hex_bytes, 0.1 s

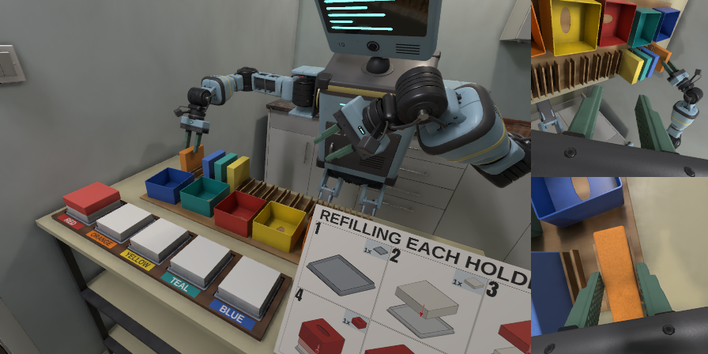R -284 418 960, -17 94 -30, -89 -1 46, 38. L 149 213 531, -52 68 52, -62 -72 32, 38. Base. Camera 1339, 3 49 87, 100 -5 0

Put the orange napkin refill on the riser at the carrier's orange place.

800800800800800800C31800800800800800800A80800800800
